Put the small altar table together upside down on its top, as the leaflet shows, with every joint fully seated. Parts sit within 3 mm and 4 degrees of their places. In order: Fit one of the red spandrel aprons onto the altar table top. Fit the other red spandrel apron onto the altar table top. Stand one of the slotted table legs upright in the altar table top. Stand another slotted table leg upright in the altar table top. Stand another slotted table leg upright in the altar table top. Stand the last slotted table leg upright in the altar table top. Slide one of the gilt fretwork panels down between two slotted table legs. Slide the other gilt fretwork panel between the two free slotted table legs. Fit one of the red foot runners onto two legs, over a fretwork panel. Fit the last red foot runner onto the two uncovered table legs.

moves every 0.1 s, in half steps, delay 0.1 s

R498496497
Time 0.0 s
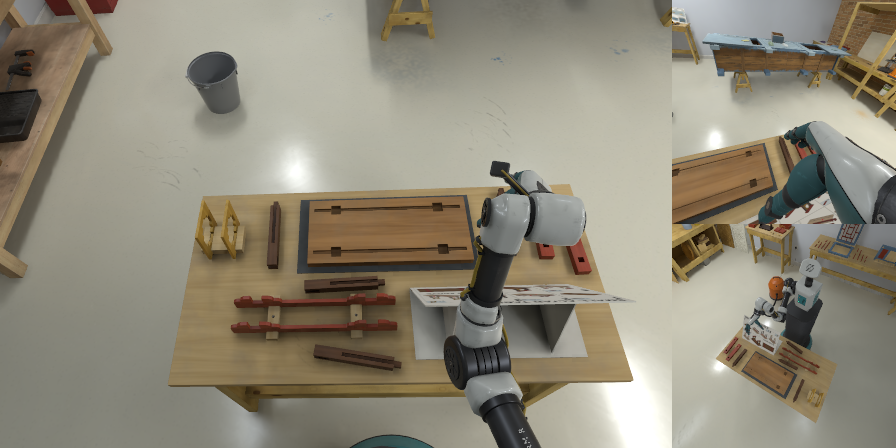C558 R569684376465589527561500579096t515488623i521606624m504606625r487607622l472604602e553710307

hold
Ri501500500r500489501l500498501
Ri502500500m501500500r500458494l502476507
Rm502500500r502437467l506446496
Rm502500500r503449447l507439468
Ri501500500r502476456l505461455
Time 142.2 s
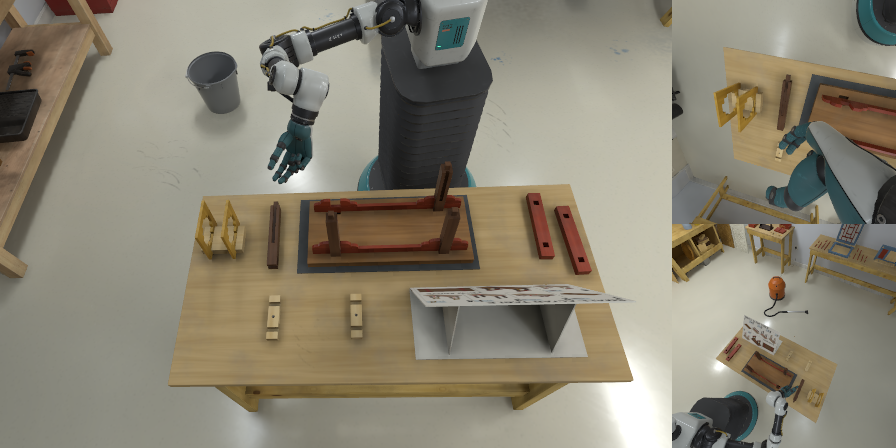C558 R446719424453521414506598520056t515511625i524582625m507582625r491540566l479539559e442711524

B487449511
B487449510
B486449510
B486447511
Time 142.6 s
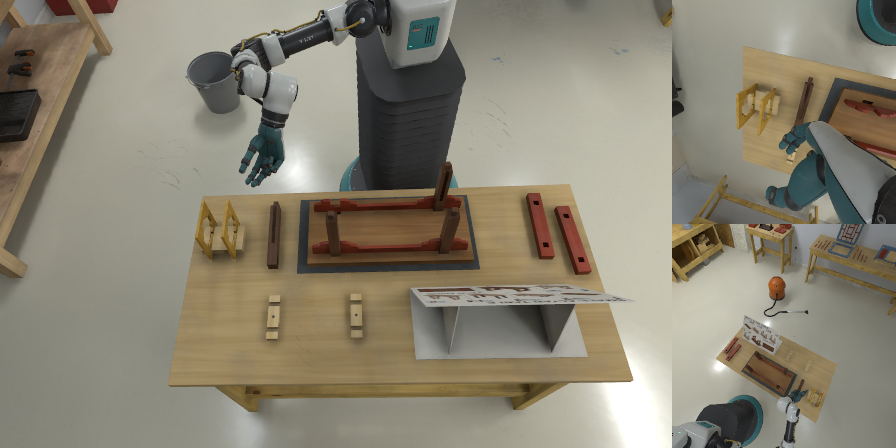C558 R431719423456521413506598521056t515511625i524582625m507582625r491540566l479539559e426711522

B487449511
B487449511
B486449511
B486448511
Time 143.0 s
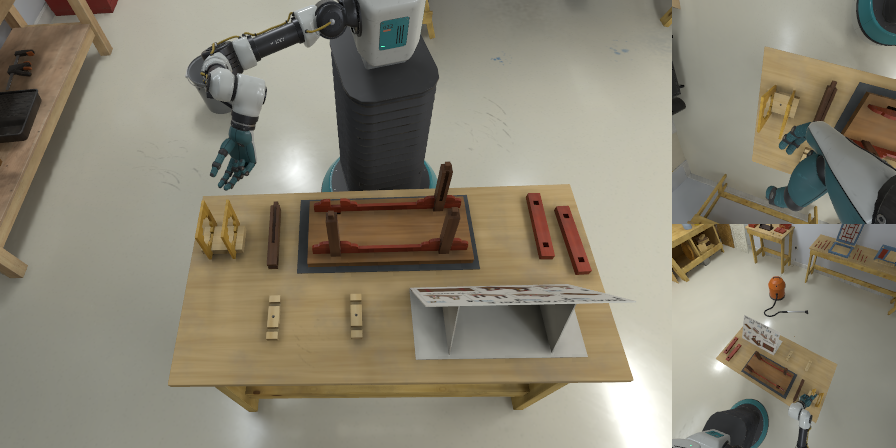C558 R412719420459521411505598521056t515511625i524582625m507582625r491540566l479539559e401711519

B487450510
B487449511
B487450511
B487452510
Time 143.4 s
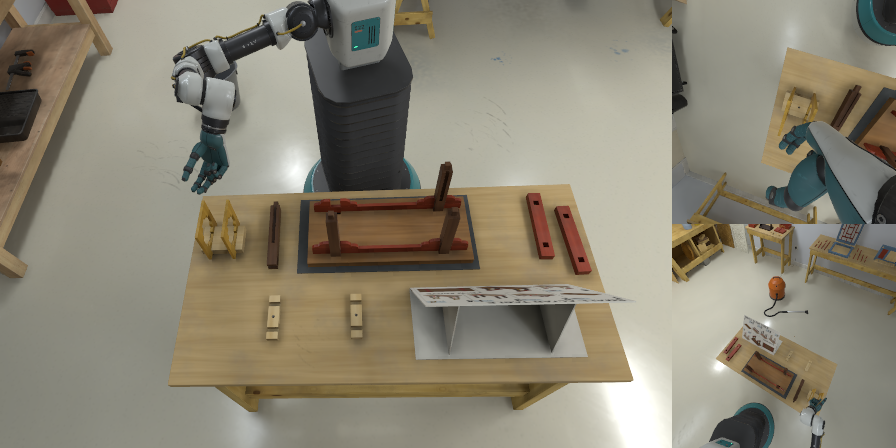C558 R397719417461521410504598521056t515511625i524582625m507582625r491540566l479539559e386711517

B488453510
B488454510
B488454510
B488456509
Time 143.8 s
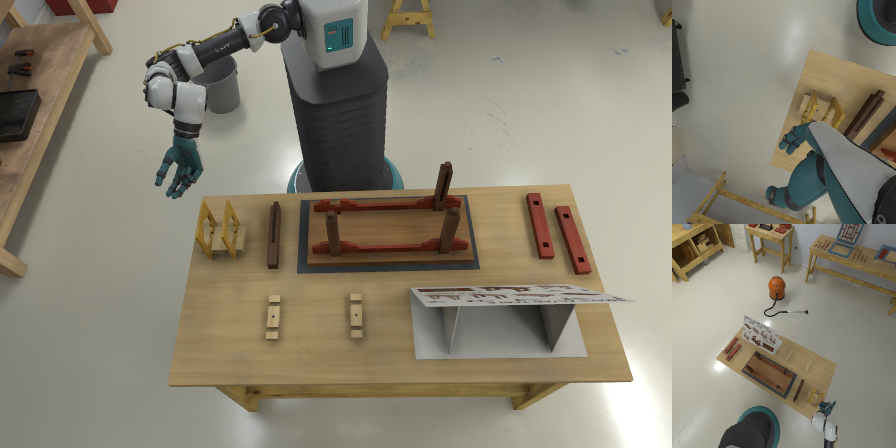C558 R379719414464521409504598521056t515511625i524582625m507582625r491540566l479539559e363711512

B489457509
B489458509
B489459508
B489461508
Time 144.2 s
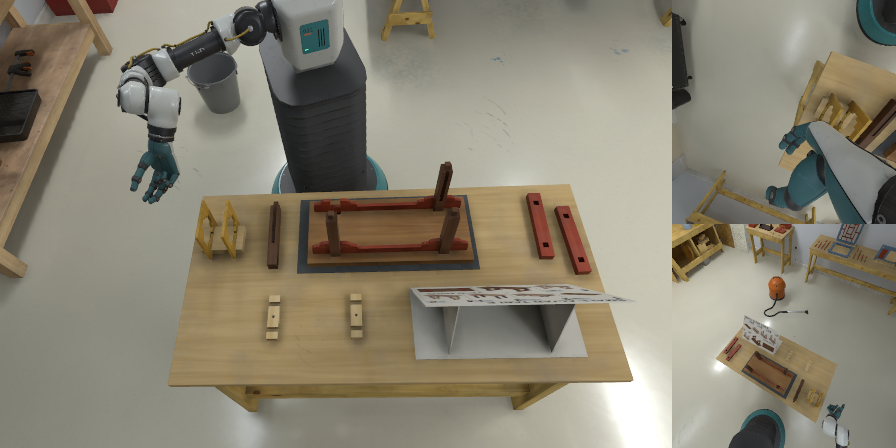C558 R365719410466521408503598521056t515511625i524582625m507582625r491540566l479539559e346711508

B490463508
B491465508
B492467507
B492468506
